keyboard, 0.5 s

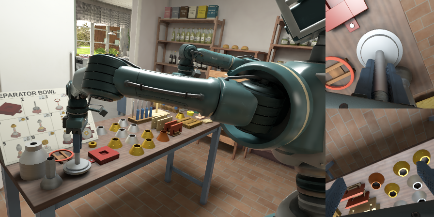R 104 215 880, 0 100 0, -79 0 -62, 110. L -266 372 676, 0 100 -2, 15 -2 -99, 18. Base. Camera 470, 3 28 96, 99 -10 0

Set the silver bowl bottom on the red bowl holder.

L> d81 r31 w63 q27 x6
